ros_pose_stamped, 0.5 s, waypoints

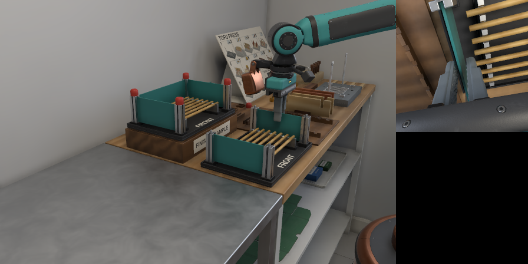R 456 399 85, 0 0 -100, -19 98 0, 14. Base. Camera -117 1295 439, 67 -65 -36, -70 -71 -1
pose: {position: {x: 0.4564, y: 0.3991, z: 0.0849}, orientation: {x: 0.095, y: -0.995, z: 0.000, w: 0.000}}
gripper: {position: 0.0138}
base: {forward: 0.0000, left: 0.0000, turn_left: 0.000}

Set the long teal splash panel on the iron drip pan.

pose: {position: {x: 0.4622, y: 0.3982, z: 0.1266}, orientation: {x: 0.108, y: -0.994, z: 0.003, w: 0.001}}
